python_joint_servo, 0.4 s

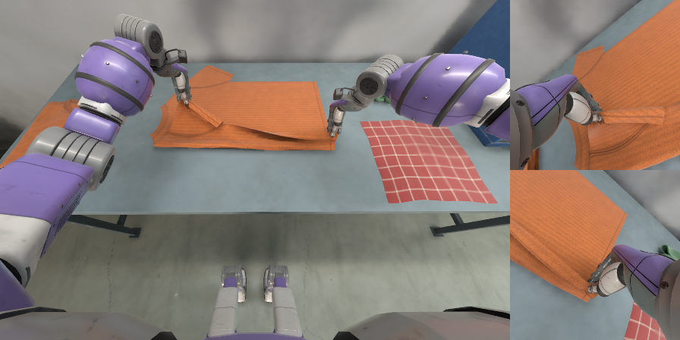R joints 97 52 -93 86 70 -61 40, 535 -267 862, -35 -1 -94, 94 0 -35, 0, tips 15 37 125, 21 51 126, 5 51 126, -12 47 122. L joints 75 27 -32 70 36 -84 17, 630 235 918, -21 0 -98, -98 0 21, 0, tips 15 -40 125, 22 -51 126, 6 -51 126, -12 -47 122. Torso joints 456. Base. Head 0 62. Camera 139 0 1323, 47 0 -88, 0 -100 0
right.servo_j([1.699, 0.905, -1.619, 1.506, 1.216, -1.070, 0.699])
right.gripper.move(0.000)
right.move_thumb(0.015, 0.037, 0.125)
right.move_index(0.021, 0.051, 0.126)
right.move_middle(0.005, 0.051, 0.126)
right.move_ring(-0.012, 0.047, 0.122)
left.servo_j([1.302, 0.465, -0.559, 1.230, 0.620, -1.463, 0.301])
left.gripper.move(0.000)
left.move_thumb(0.015, -0.040, 0.125)
left.move_index(0.022, -0.051, 0.126)
left.move_middle(0.006, -0.051, 0.126)
left.move_ring(-0.012, -0.047, 0.122)
torso.move(0.456)
base.move(0.000, 0.000, 0.000)
head.move(-0.001, 1.083)

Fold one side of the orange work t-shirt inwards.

right.servo_j([1.680, 0.846, -1.615, 1.394, 1.269, -1.080, 0.629])
right.move_thumb(0.021, 0.084, 0.098)
right.move_index(0.018, 0.022, 0.110)
right.move_middle(0.005, 0.037, 0.117)
right.move_ring(-0.012, 0.048, 0.122)
left.servo_j([1.360, 0.366, -0.583, 0.927, 0.596, -1.307, 0.212])
left.move_thumb(0.022, -0.085, 0.097)
left.move_index(0.018, -0.023, 0.111)
left.move_middle(0.005, -0.037, 0.118)
head.move(0.000, 1.082)
